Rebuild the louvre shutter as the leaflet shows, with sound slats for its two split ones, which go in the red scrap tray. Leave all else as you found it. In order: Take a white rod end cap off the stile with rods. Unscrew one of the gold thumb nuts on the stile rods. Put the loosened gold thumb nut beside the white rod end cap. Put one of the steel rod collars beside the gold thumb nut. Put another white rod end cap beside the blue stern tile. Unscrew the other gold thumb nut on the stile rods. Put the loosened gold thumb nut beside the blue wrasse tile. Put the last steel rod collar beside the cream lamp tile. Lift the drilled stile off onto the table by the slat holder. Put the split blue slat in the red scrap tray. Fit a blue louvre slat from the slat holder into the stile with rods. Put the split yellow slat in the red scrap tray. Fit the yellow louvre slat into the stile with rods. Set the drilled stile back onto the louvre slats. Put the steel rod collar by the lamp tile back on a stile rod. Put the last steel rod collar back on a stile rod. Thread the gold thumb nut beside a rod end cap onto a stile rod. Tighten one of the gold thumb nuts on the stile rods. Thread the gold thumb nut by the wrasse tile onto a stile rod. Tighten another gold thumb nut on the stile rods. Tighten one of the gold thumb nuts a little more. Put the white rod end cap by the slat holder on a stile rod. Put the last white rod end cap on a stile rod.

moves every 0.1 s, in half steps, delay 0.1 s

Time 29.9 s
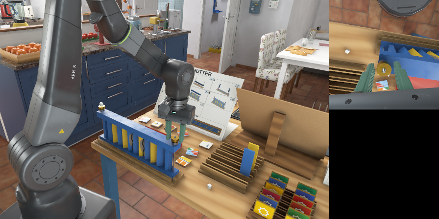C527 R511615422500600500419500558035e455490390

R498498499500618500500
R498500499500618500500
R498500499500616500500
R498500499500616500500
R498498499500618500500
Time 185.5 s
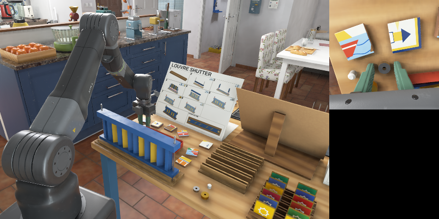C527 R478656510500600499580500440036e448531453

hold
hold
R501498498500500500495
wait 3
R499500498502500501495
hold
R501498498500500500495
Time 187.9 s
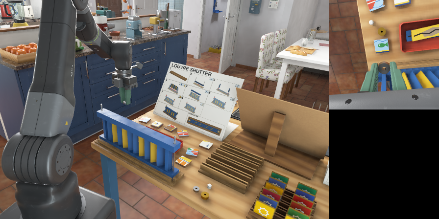C527 R452611492500600500580500440021e433499421

R428442445
R428450445
R438466452
R454488465
R473500478
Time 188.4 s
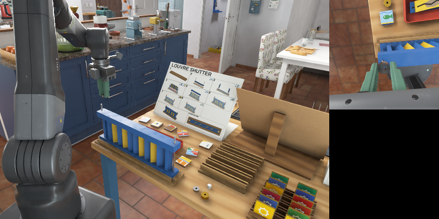C527 R437603480500600500580500440021e426491405

hold
R499500498
hold
hold
R501516498
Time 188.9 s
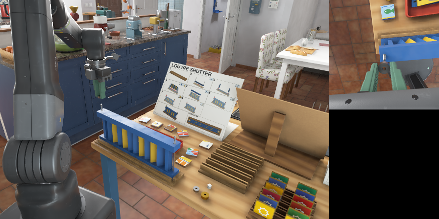C527 R436603479500600500580500440021e425491404

R501534498
R501536498
R501528498
R501528496
R501532498
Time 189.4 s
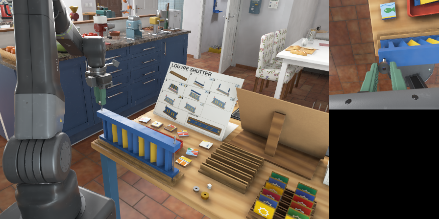C527 R436612479500600500580500440021e425493409

R501532498
R501530498
R501518498
hold
hold
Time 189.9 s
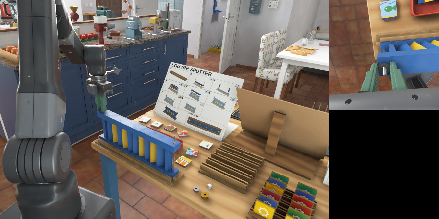C527 R436618479500600500580500440021e425495413

R501498498500500500515
hold
hold
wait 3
R501496498
R501478498
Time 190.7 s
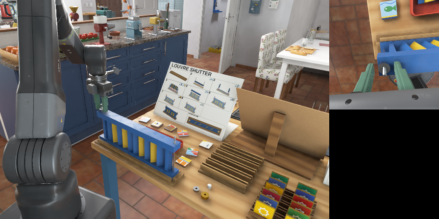C527 R436618479500600500580500440036e425495413

R501458496
R503442495500504500500
R510432492500510500500
R526422480500520500500
R542418466500530500500
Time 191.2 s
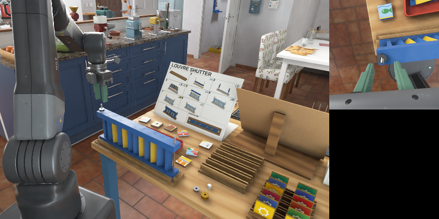C527 R438602477500600500574500433036e427490402

R558428454500538500500
R571444445500544500500
R581460439500548500500
R586472436498552499500
R586484434498554499500
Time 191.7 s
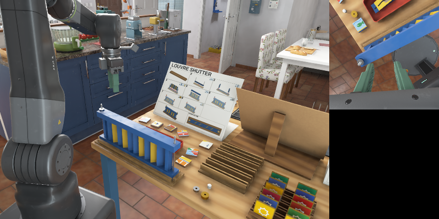C527 R460587461499600500535500406036e431486385

R587492432498556499500
R587500432498556499500
R589508433499556498500
R588516435499554498500
R586522434499554498500
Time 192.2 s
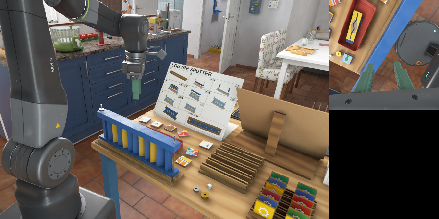C527 R482588444499600500488500401036e435485379

R586528436501552498500
R584534436500546500500
R581542437498542499500
R578548440499536498500
R575556444499526498500
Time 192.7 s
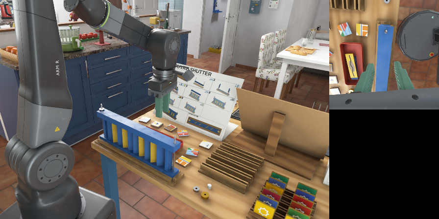C527 R505598427499600501448500415036e443486382

R573564445499518498500
R568572448498510499500
R563578451498506499500
R555584457
R547590463
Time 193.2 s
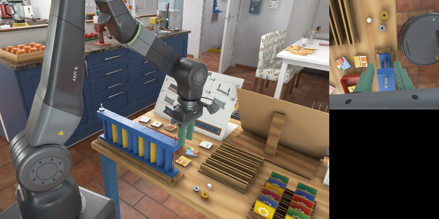C527 R523617414499600500439499421036e463492390

R539598469
R532602475
R522602481
R514596487
R506574491
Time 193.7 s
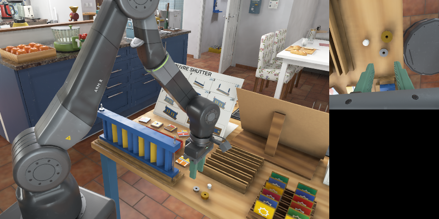C527 R531645408499600500440499420036e485506399

R502550494
R499524496501500498500
hold
hold
hold
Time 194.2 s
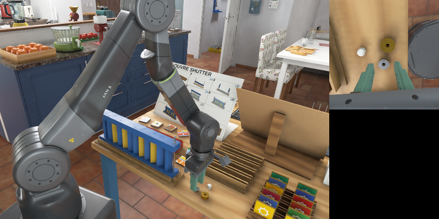C527 R532652407500600500440500420036e490510401

hold
hold
R498500501
R496500501
R496498501
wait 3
R498508499
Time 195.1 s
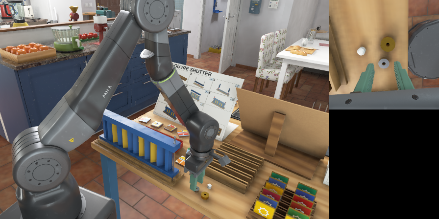C527 R531652407500600500440500420036e490510402

R498518499
R498522499
R498518499
R498510499
hold
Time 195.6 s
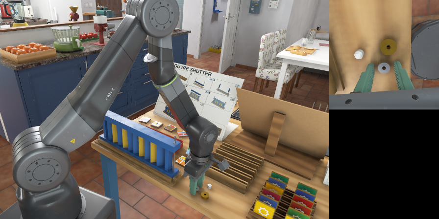C527 R531657407500600500440500420036e493514403

hold
R498498499500500500495
hold
hold
hold
R498498499500500500495
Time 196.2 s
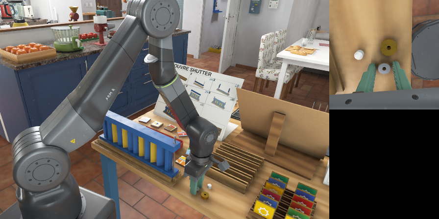C527 R531657407500600500440500420031e493514403

hold
R498498499501500498495
hold
R496498499500500500495
hold
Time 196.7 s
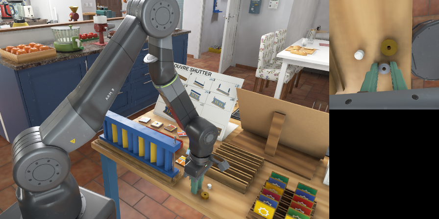C527 R531657407500600500440500420021e493514403

R498494499
R498478499
R498458499500500500505
R493434502
R488414505
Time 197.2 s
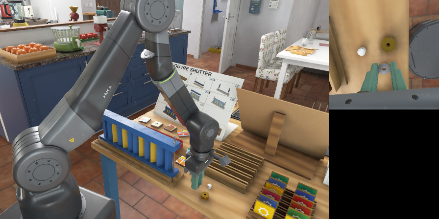C527 R531645408500600500440500420021e487508400

R480404511
R475402516
R470402521
R464404525
R459408530
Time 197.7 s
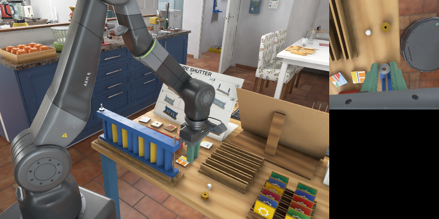C527 R524621412500600500440500420021e466494391

R454412531
R454422531
R455438529
R464466525
R476488518
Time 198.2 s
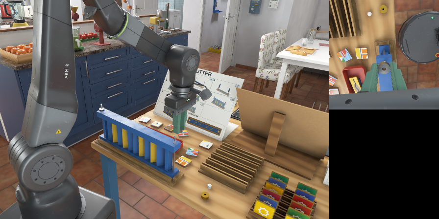C527 R513603421500600500440500420021e449488385

R487498509
R496500501
hold
hold
hold
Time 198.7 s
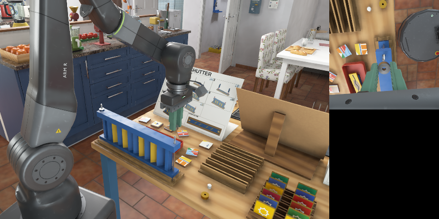C527 R511603422500600500440500420021e449487384

hold
R498518501
R498534501
R499536502
R500530500
R498528499
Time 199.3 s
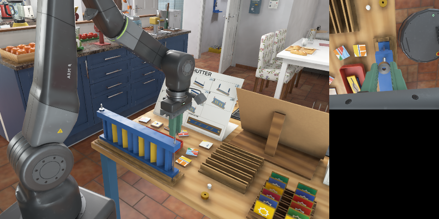C527 R511610422500600500440499420021e452489388

R498532499
R498534499
R498530499
R498516499
R499504498
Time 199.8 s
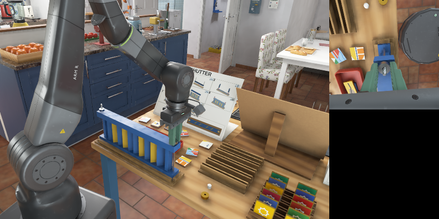C527 R511618422500600500440499420021e457491392

hold
R498500499
R498500499500500500519
hold
hold
hold
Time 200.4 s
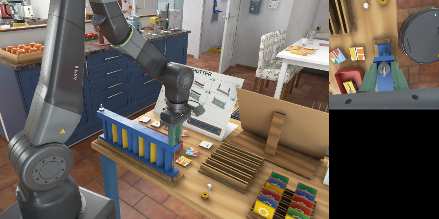C527 R511618422500600500440500420040e457491392

R498496499
R498480499
R500462500
R501448498
R503444495
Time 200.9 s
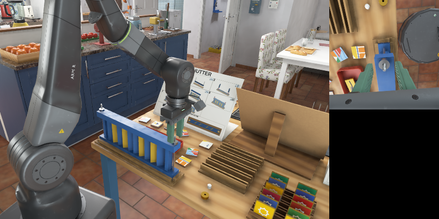C527 R512611422500600500440500420040e453489389

R515454483500502500500
R531472471500506500500
R546500461500508500500
R557528451500510500500
R559550450500512500500
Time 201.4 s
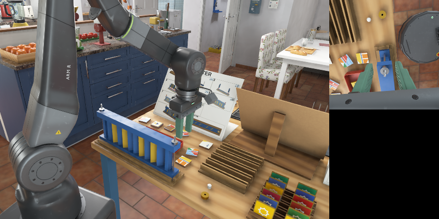C527 R522607413500600500435500424040e456489386

R555566451500512500500
R549576457499512498500
R542582462499514498500
R533588470501514498500
R525592476501512498500
